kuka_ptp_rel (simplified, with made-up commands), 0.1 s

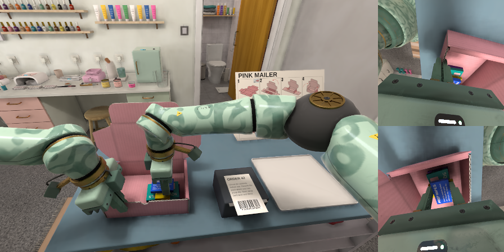R joints 109 -2 -105 78 -106 92 137, 462 66 908, 0 -1 -100, -100 -6 0, 41. L joints 125 51 -125 126 -98 63 143, 395 172 907, 2 -27 -96, 100 6 0, 2. Torso joints 253. Base. Head 0 35. Camera 163 0 1312, 83 0 -56, 0 -100 0

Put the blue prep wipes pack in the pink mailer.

R: PTP_REL {A1 -0.14, A2 0.18, A3 0.07, A4 0.24, A5 -0.06, A6 -0.27, A7 0.27}
R: GRIP(38.7)
L: PTP_REL {A1 -0.01, A2 -0.05, A3 0.01, A4 -0.01, A5 -0.01, A6 -0.01, A7 0.04}
L: GRIP(0.4)
